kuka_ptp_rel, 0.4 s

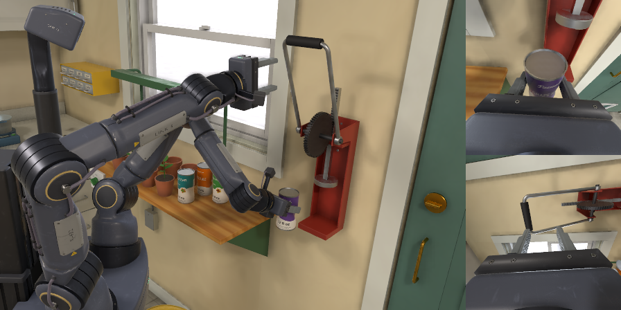R joints 13 8 56 83 4 12 66, 493 24 581, 70 70 9, 6 7 -100, 54. L joints -13 40 8 101 75 -71 125, 599 217 135, 67 61 -42, 68 -74 0, 63. Torso joints 516. Camera 376 -940 745, 3 93 -36, 100 -2 4

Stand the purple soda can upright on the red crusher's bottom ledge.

R: PTP_REL {A1 0.06, A2 -0.10, A3 0.06, A4 0.06, A5 0.07, A6 -0.01, A7 -0.01}
L: PTP_REL {A1 -1.65, A2 7.71, A3 0.17, A4 -12.93, A5 2.35, A6 -1.58, A7 -4.76}
L: GRIP(58.2)
